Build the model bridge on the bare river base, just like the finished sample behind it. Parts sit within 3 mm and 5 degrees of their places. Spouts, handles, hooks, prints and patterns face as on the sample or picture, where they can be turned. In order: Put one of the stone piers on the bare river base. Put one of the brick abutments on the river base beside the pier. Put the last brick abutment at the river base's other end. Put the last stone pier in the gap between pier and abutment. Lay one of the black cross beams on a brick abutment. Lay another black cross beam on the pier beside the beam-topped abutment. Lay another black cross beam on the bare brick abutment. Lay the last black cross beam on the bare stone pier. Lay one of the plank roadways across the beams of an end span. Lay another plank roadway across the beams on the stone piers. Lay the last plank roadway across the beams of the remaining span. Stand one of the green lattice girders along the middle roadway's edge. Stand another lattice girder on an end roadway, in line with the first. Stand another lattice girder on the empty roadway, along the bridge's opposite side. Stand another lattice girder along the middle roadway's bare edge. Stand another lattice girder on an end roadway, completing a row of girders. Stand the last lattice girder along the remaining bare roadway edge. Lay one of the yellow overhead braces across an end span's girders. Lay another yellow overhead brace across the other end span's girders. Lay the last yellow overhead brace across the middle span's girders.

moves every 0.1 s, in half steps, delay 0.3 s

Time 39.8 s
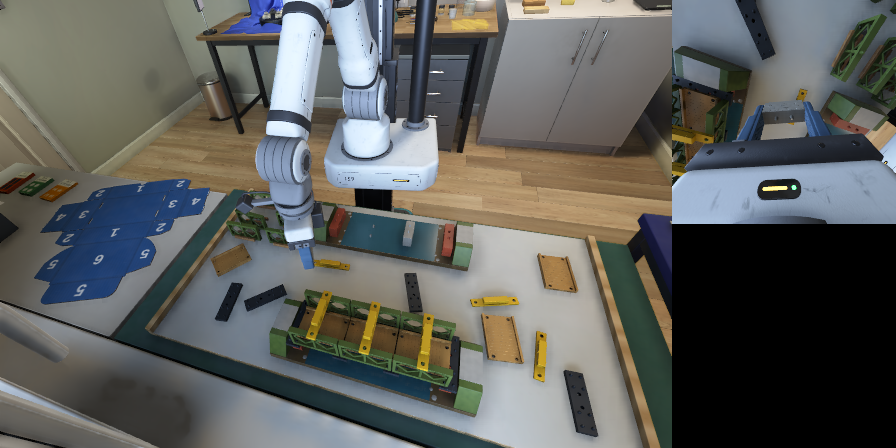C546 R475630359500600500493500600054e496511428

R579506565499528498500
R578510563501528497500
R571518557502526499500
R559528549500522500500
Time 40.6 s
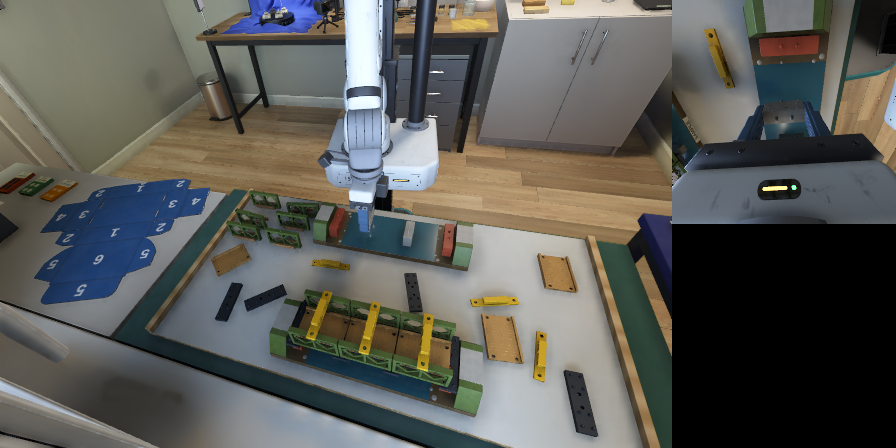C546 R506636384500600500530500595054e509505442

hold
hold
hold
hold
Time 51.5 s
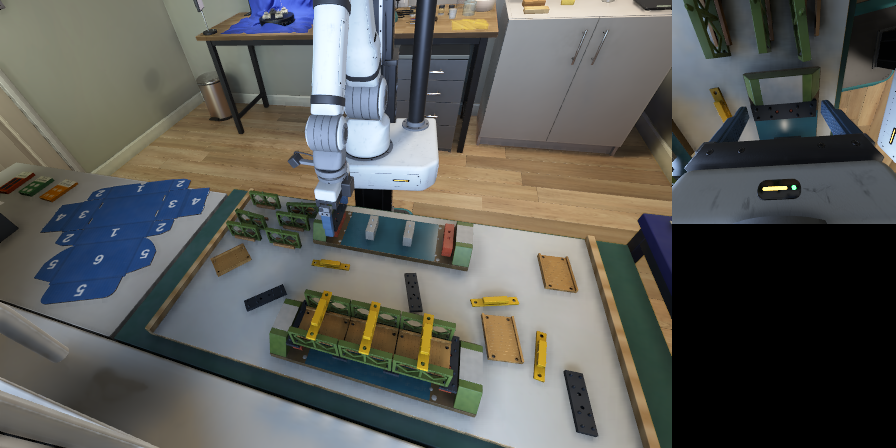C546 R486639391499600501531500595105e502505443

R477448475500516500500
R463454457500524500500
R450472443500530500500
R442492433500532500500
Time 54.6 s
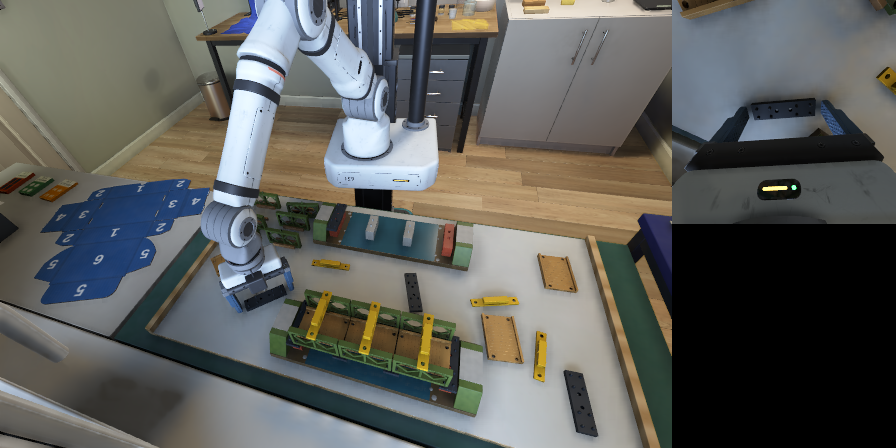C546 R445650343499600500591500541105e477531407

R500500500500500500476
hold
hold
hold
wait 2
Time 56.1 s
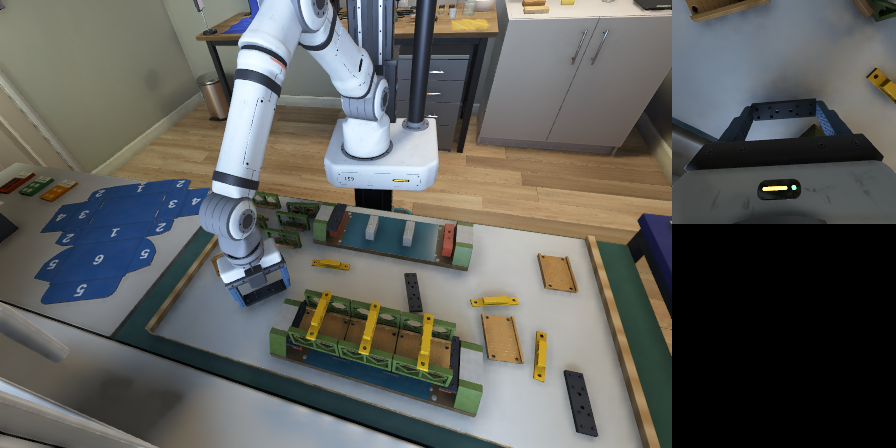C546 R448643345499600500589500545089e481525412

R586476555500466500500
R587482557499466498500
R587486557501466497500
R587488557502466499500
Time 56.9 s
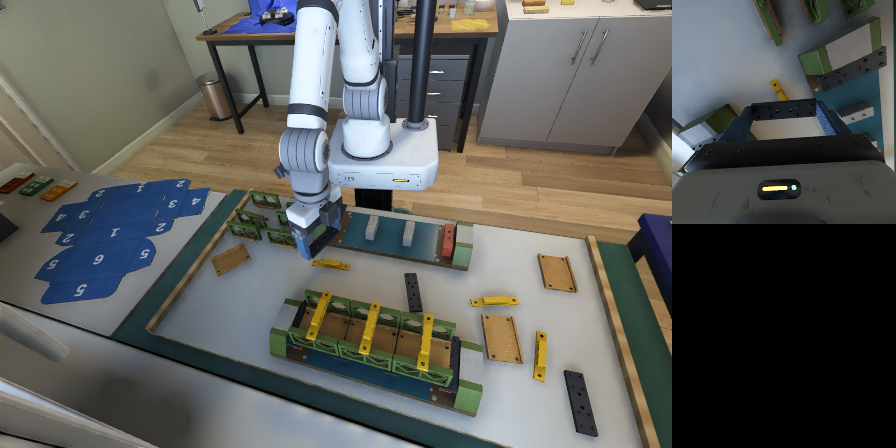C546 R483631368499600500558500582089e501507435

R574502547502476499500
R553510534502484499500
R529516518502492499500
R511514506
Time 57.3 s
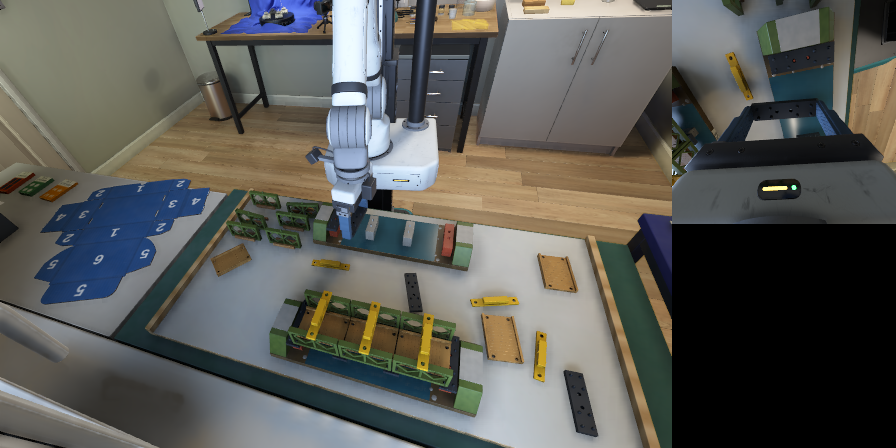C546 R501631380499600500536500593089e508504445

R503506501499500498500
R501500502
hold
hold
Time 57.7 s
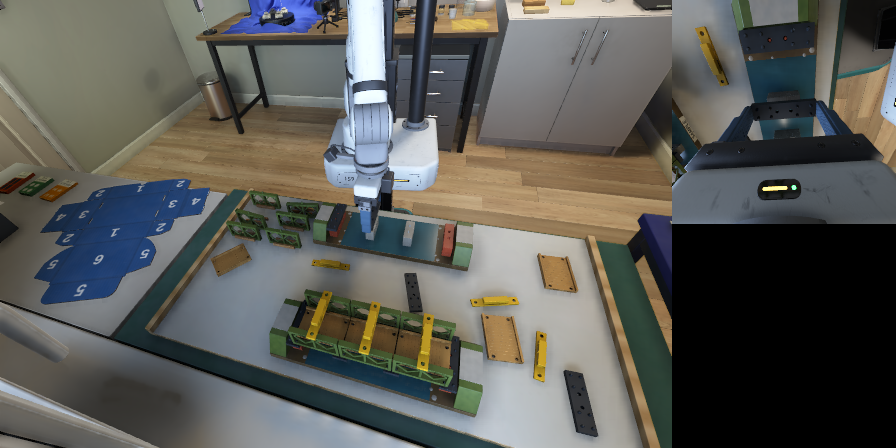C546 R507633384499600501531499595089e509504444

hold
R499514498
R499526498
R499524498
R500514500
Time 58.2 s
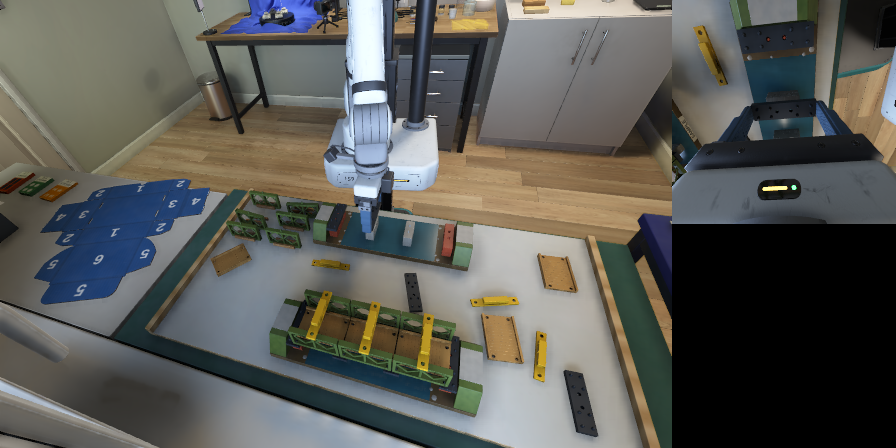C546 R507633384500600500531500595089e509504445

R500510500
R500510500
R500506500
hold
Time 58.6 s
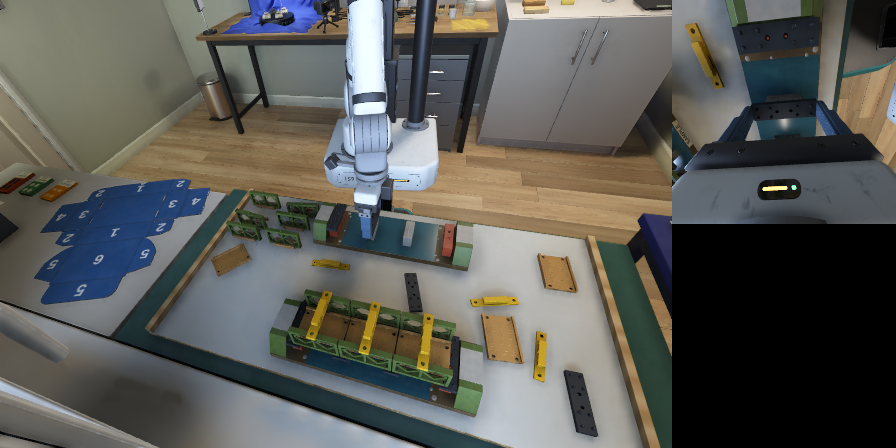C546 R507638384500600501531500595089e509505440

R500502500501500502500
hold
hold
R500502500500500500516
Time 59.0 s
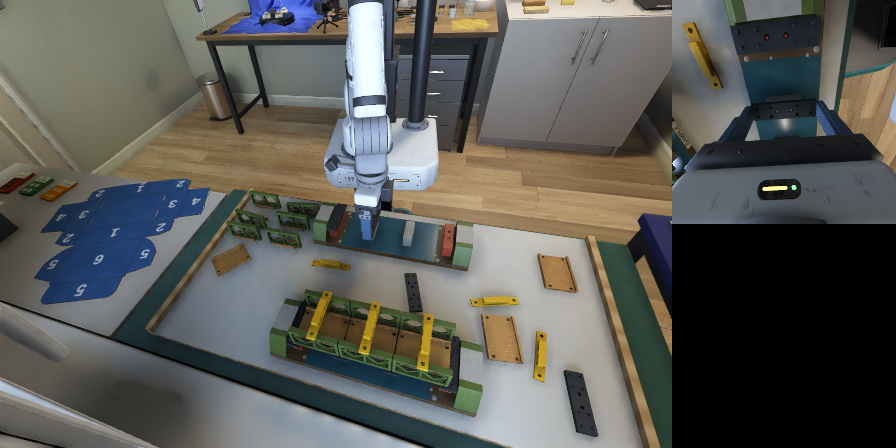C546 R507639384500600500531500595089e509505439

hold
hold
hold
R500496500
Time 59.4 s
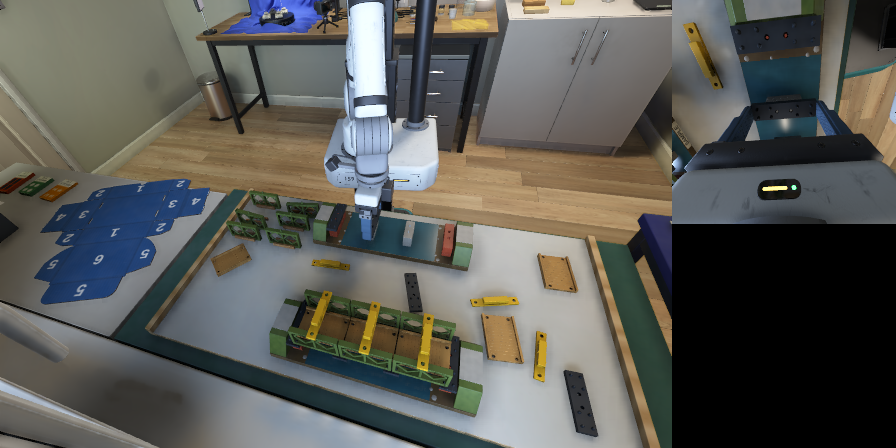C546 R507639384499600500531500595094e509505439

R500482500
R502466495500498500500
R511456474500494500500
R522456448500490500500
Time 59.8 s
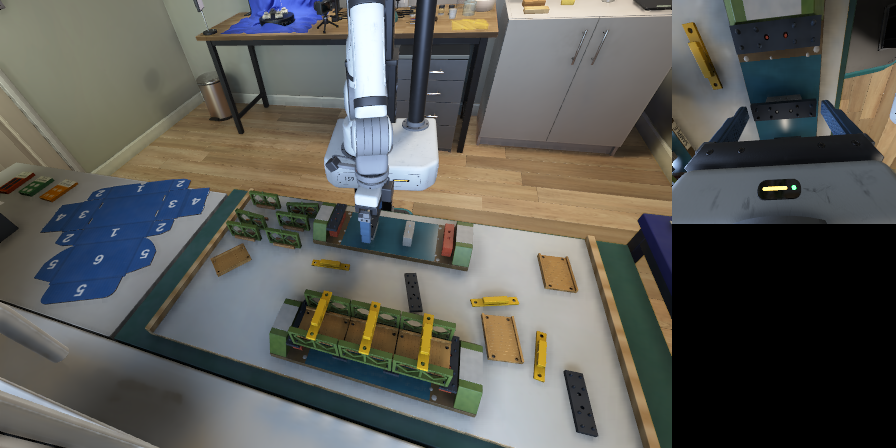C546 R507639384499600500531500595105e509505439

R530472425500486500500
R536492414502484499500
R538508409502484499500
R538516409499484498500
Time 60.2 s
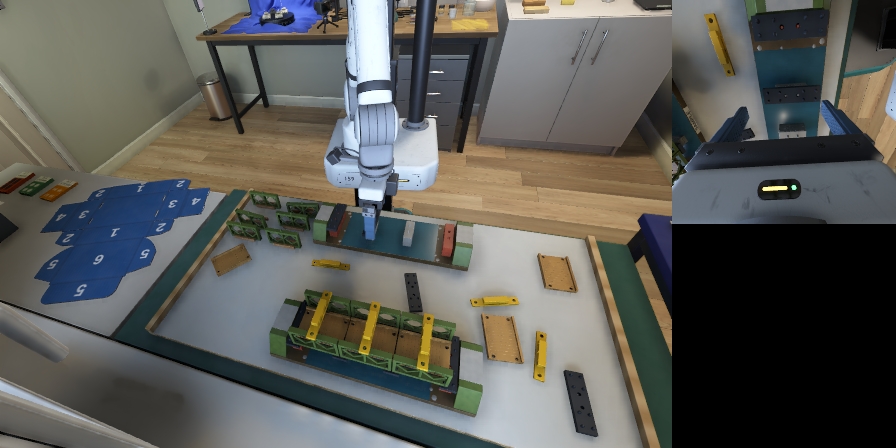C546 R510630376499600500526500597105e510505440

R536526409497484499500
R534534415500484500500
R529542429500486500500
R522546448497488499500
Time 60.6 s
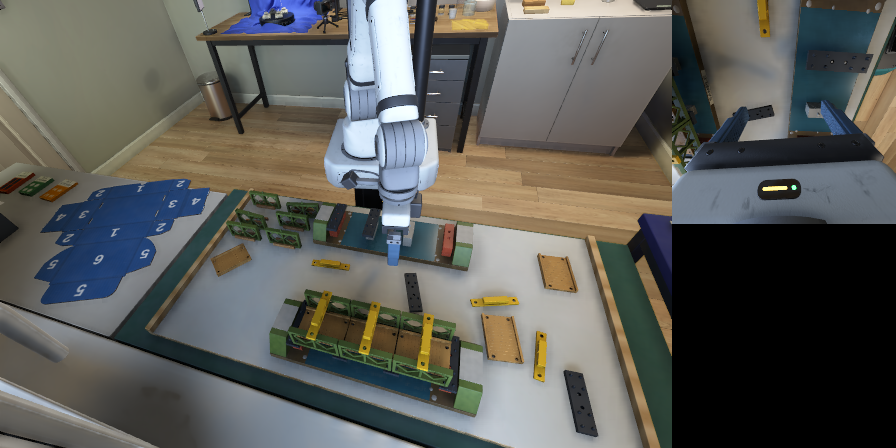C546 R518632356499600501514499599105e514512423

R512540471
R504528490
R501514497500500500500
hold
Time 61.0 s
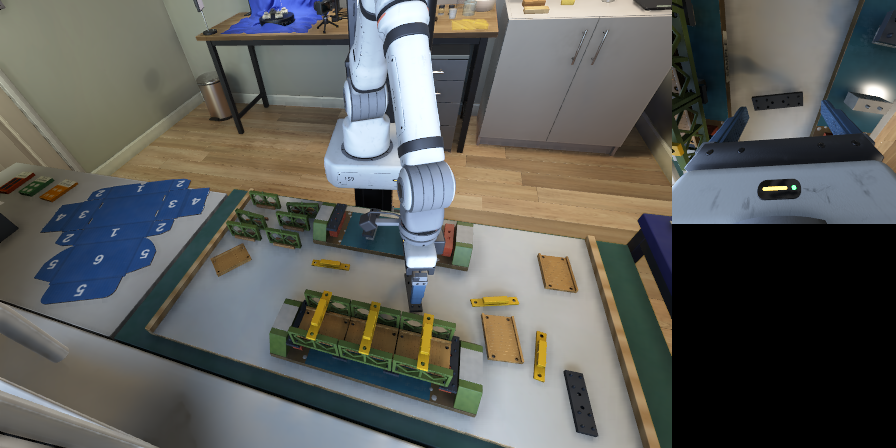C546 R524641342499600501504499600105e517521411

hold
hold
hold
R498514501
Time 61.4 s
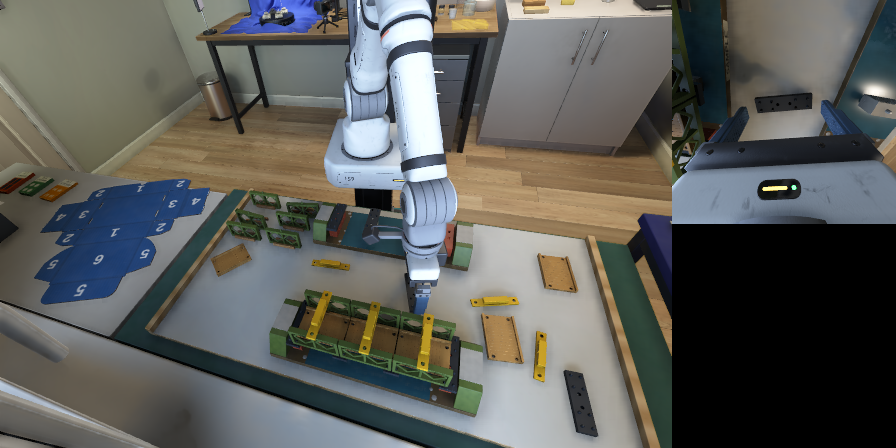C546 R524644342499600501504499600105e517522409

R498528501499500498500
R500530500
R500520500
R501510502
hold
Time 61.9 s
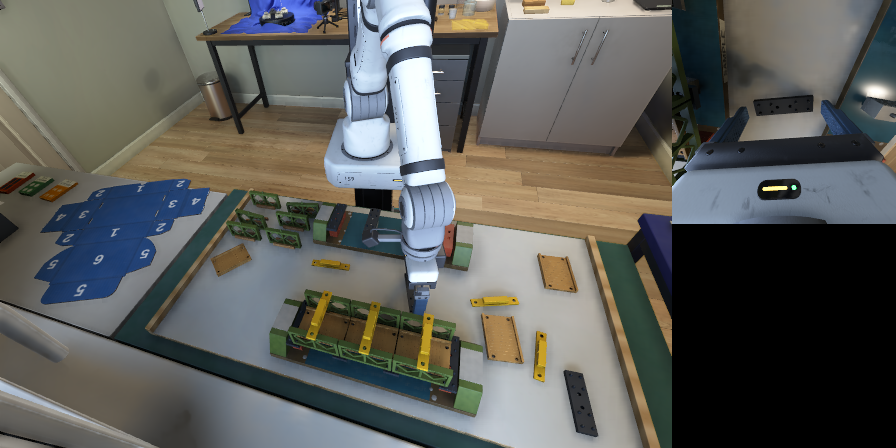C546 R524647342500600501504499600105e517523408

hold
hold
R500498500500500500476
hold
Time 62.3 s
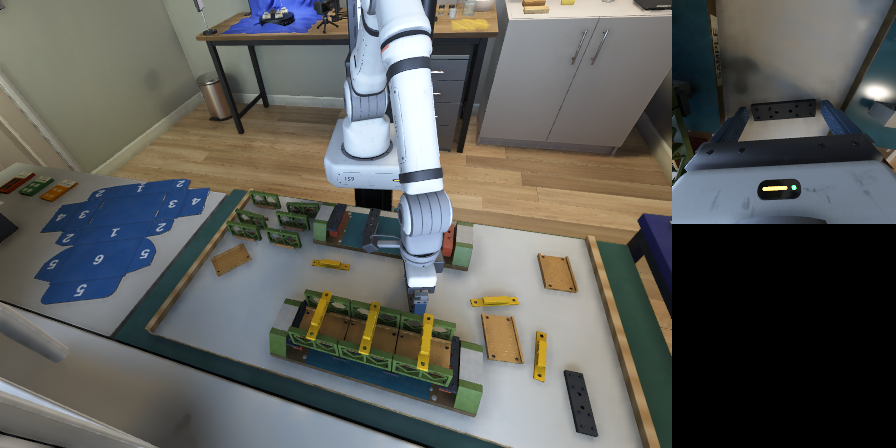C546 R524650342500600500504500600105e517524406

hold
hold
hold
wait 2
R500498500
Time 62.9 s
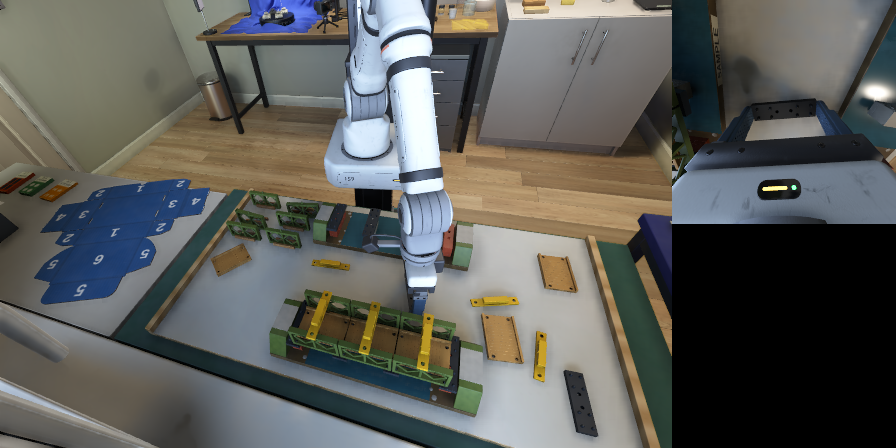C546 R524650342500600500504500600089e517524406

R500488500
R501470502
R507452512500504500500
R520438528500510500490
R536440546500516500500
R551450561500520500500
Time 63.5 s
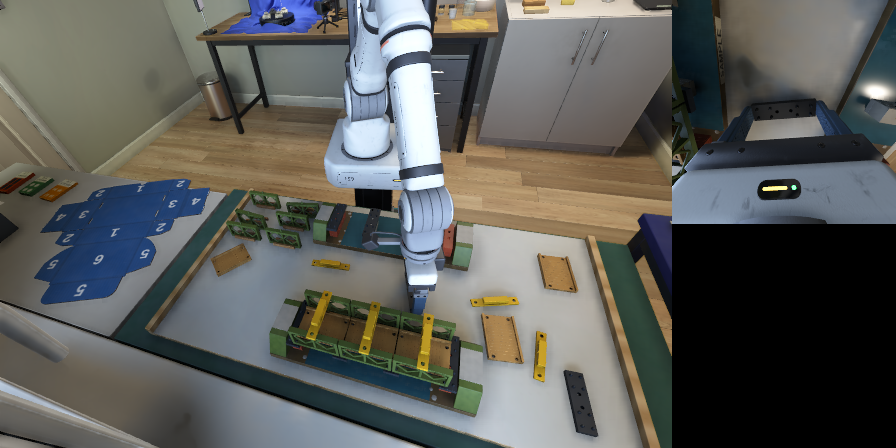C546 R524647342500600500504500600089e517523408

R560462572500520500500
R565474579500520500500
R562486576502520499500
R554496567502516499500
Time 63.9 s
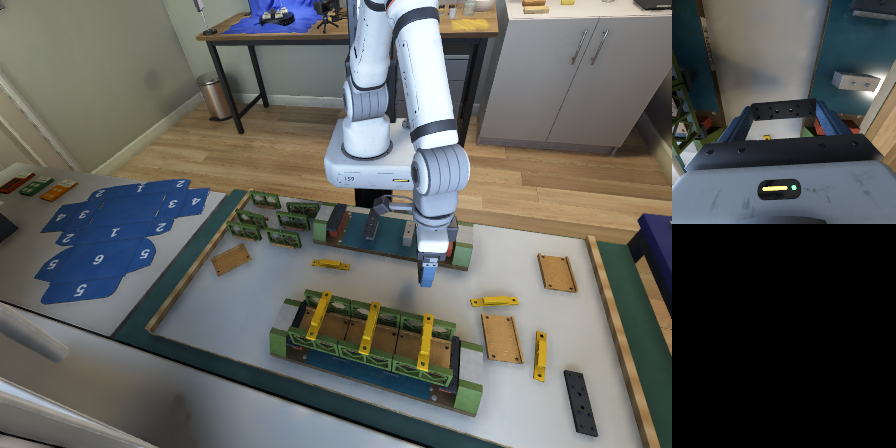C546 R533634353500600500517500599089e520512424

R540506549502510499500
R522514528
R508514510
R501508502
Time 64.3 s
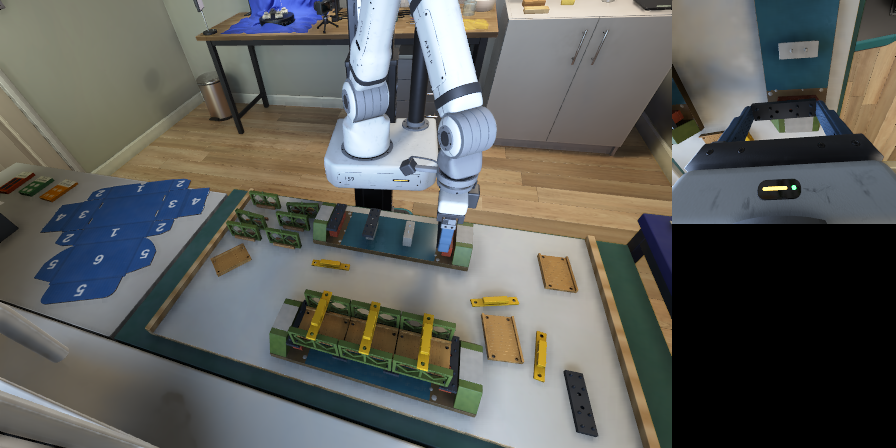C546 R546631369500600500530500596089e524509433

hold
hold
hold
hold
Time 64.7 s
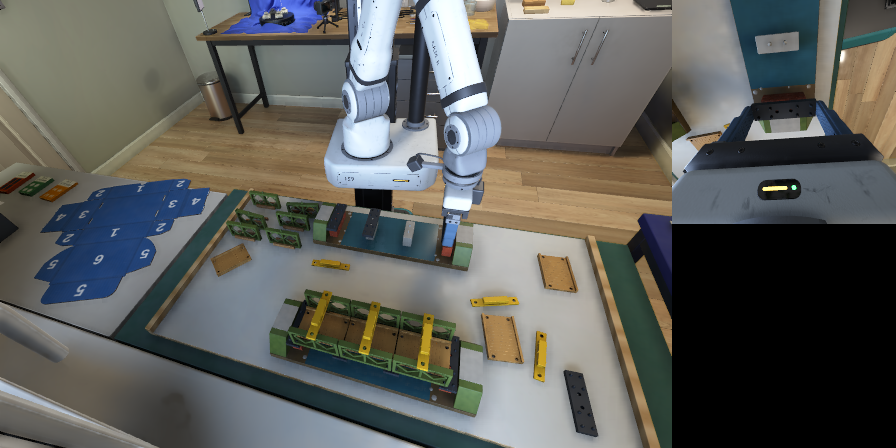C546 R547634371500600500530500595089e524509433

R504512498
R507522497500502500500
R507522495
R503514497
R500512500
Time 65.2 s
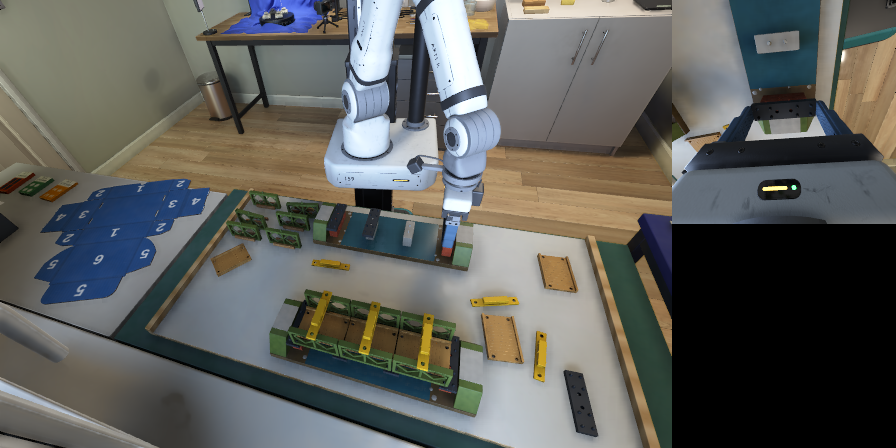C546 R548636371500600501531499595089e525510431

R501510502
R500506500
hold
hold
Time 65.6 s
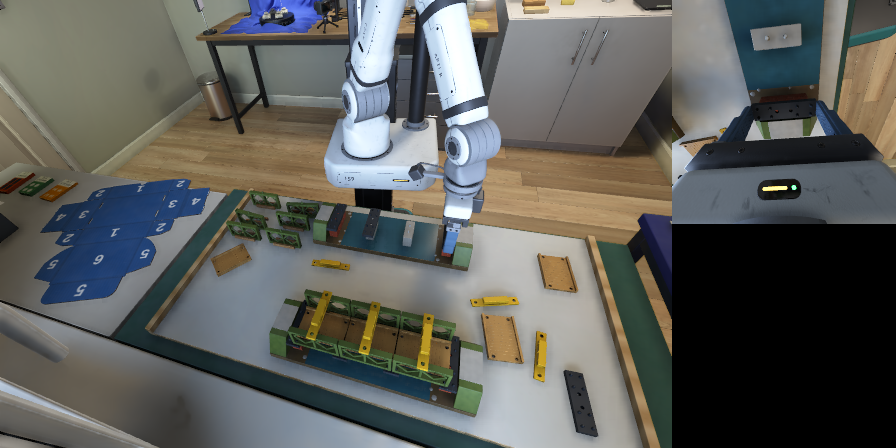C546 R548639370500600501531499595089e526511429

R500502500500500500516
hold
hold
hold
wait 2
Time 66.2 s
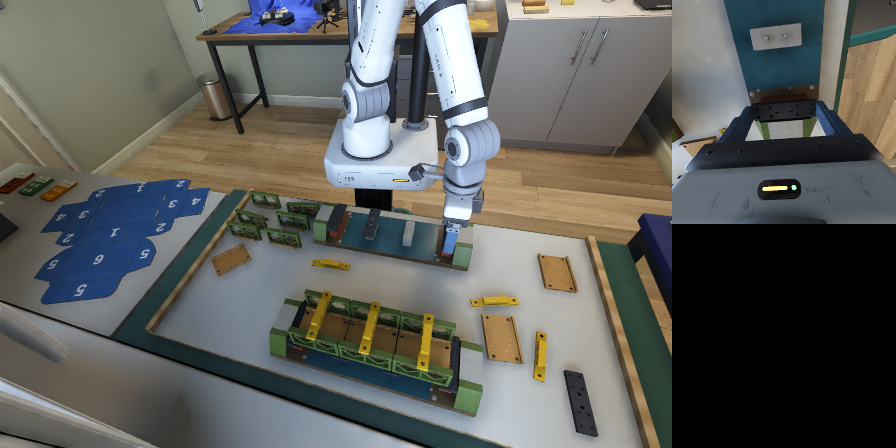C546 R549639370500600500531500595096e526511428

R500490500
R499472498
R505456485499500498500
R514446462498498494500
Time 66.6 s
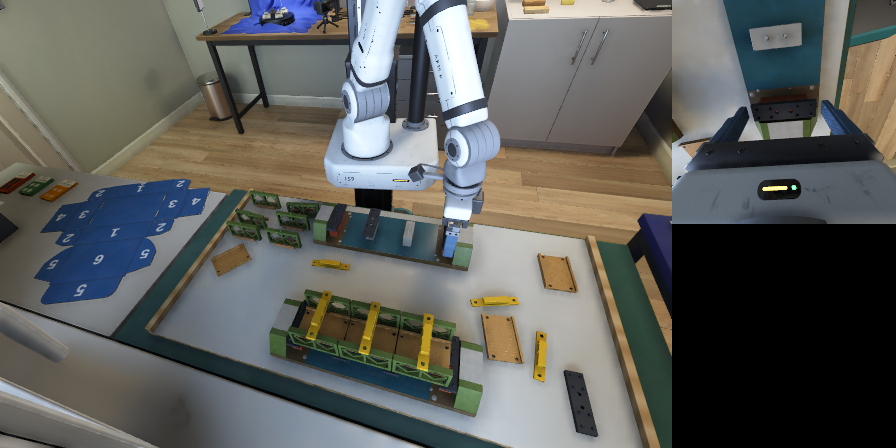C546 R548639370500600500531500595105e526511429

R525458435497498493500
R534482415497500493500
R539502400499498492500
R540512397498498490500
